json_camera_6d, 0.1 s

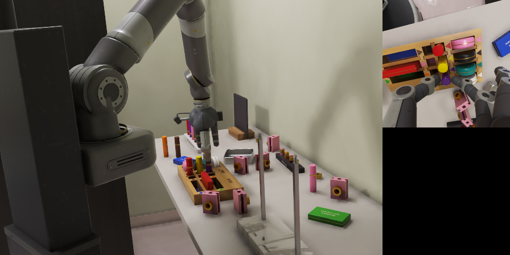R 57 95 1635, 11 95 28, 5 -29 96, 24, tips 0 -25 175, 30 110 169, 0 22 178, -30 111 168. Base. Camera 593, -8 -97 -24
{"arm": {"position": [0.057, 0.095, 1.635], "rotation": [-0.993, 0.088, 0.080, 0.051, -0.290, 0.956], "gripper": 0.024, "thumb": [0.000, -0.025, 0.175], "index": [0.030, 0.110, 0.169], "middle": [0.000, 0.022, 0.178], "ring": [-0.030, 0.111, 0.168]}, "base": [0.000, 0.000, 0.000]}

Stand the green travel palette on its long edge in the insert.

{"arm": {"position": [0.057, 0.095, 1.635], "rotation": [-0.993, 0.088, 0.080, 0.051, -0.290, 0.956], "gripper": 0.025, "thumb": [0.000, -0.025, 0.175], "index": [0.030, 0.124, 0.158], "middle": [0.000, 0.023, 0.178], "ring": [-0.030, 0.124, 0.158]}, "base": [0.000, 0.000, 0.000]}
